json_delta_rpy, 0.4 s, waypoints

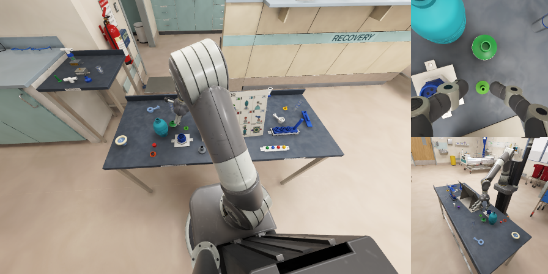R 631 176 115, 18 22 -96, 89 -45 6, 30, tips 0 -28 176, 30 124 158, 0 25 178, -30 124 157. Base. Camera 10 142 782, 55 -12 -82, -21 -98 0

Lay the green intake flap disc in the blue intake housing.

{"arm": {"position": {"x": 5.2, "y": -31.8, "z": -32.4}, "rotation": {"roll": -5.7, "pitch": 1.7, "yaw": 6.2}, "grip": 0.21, "thumb": {"thumb_x": 0.0, "thumb_y": -1.1, "thumb_z": 0.3}, "index": {"index_x": 0.0, "index_y": 0.8, "index_z": -0.5}, "middle": {"middle_x": 0.0, "middle_y": 1.3, "middle_z": 0.0}, "ring": {"ring_x": 0.0, "ring_y": 0.2, "ring_z": -0.2}}}
